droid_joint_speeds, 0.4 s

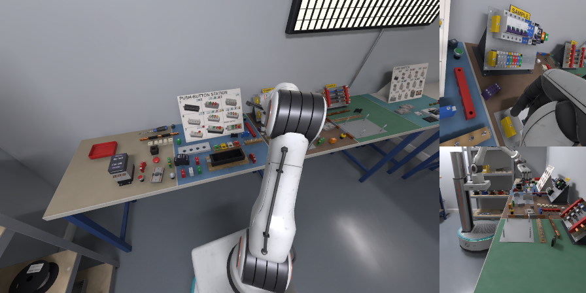R joints 31 27 92 -34 32 32, 653 -388 976, 1 1 -100, 62 -78 0, 40, tips 21 24 177, 21 109 178, 9 62 105, -14 57 94, -30 55 85. Torso joints 518. Base. Head -19 45. Camera 19 129 1588, 67 -23 -71, -32 -95 0

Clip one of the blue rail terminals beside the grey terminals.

[-0.48, 0.35, -0.55, -0.93, 1.13, 1.31, 0.70, 0.000, 0.000, 0.000, 0.000, 0.000, 0.000, 0.000, 0.000, 0.000, 0.000, 0.000, 0.000, 0.000, 0.000, 0.000, 0.000, 0.000, 0.000, 0.000, 0.00, 0.00]
